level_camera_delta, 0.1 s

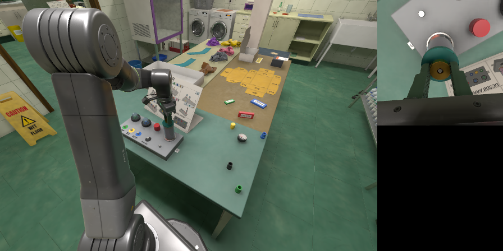R -106 520 559, 0 100 0, -52 0 85, 29. Base. Head -52 45. Camera 696, 0 71 71, 100 0 0

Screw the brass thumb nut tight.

R499500500500556500471 B500500500
